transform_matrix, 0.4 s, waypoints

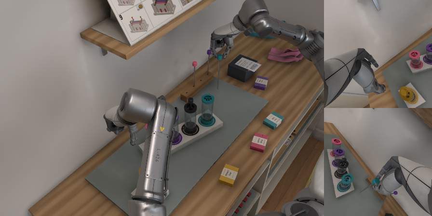R 637 -246 335, 0 0 -100, 94 34 0, 5, tips 16 37 134, 17 67 135, 7 49 67, -11 46 60. L 638 303 346, 0 0 -100, -100 8 0, 41, tips 12 -12 134, 16 -90 136, 7 -47 80, -11 -43 71. Base. Camera 93 701 1084, 50 -52 -69, -76 -64 -6
right matrix: -0.342 0.940 -0.003 0.637 0.940 0.342 -0.001 -0.246 0.000 -0.003 -1.000 0.335; gripper: 0.005; thumb: 0.016 0.037 0.134; index: 0.017 0.067 0.135; middle: 0.007 0.049 0.067; ring: -0.011 0.046 0.060
left matrix: -0.078 -0.997 0.001 0.638 -0.997 0.078 0.001 0.303 -0.001 -0.001 -1.000 0.346; gripper: 0.041; thumb: 0.012 -0.012 0.134; index: 0.016 -0.090 0.136; middle: 0.007 -0.047 0.080; ring: -0.011 -0.043 0.071
base: 0.000 0.000 0.000

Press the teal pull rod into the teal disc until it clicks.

right matrix: -0.342 0.940 0.004 0.625 0.940 0.342 0.013 -0.154 0.010 0.008 -1.000 0.375; gripper: 0.000; thumb: 0.019 0.075 0.115; index: 0.025 0.029 0.115; middle: 0.007 0.049 0.068
left matrix: -0.078 -0.997 0.001 0.638 -0.997 0.078 0.000 0.304 0.000 -0.001 -1.000 0.345; thumb: 0.012 -0.011 0.134; middle: 0.006 -0.047 0.080
